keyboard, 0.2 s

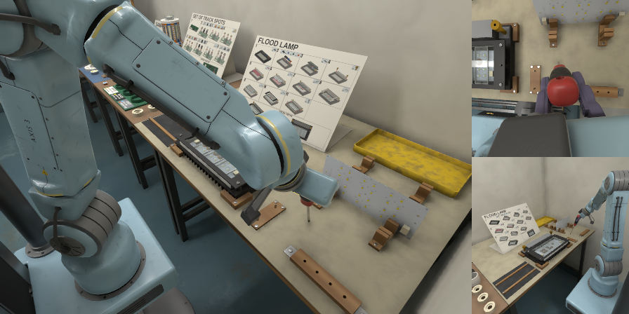R 107 341 357, 41 77 48, 77 -1 -64, 32. Base. Camera 499, -2 61 79, 100 3 0

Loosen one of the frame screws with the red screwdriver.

> d1 k6 j5 x32
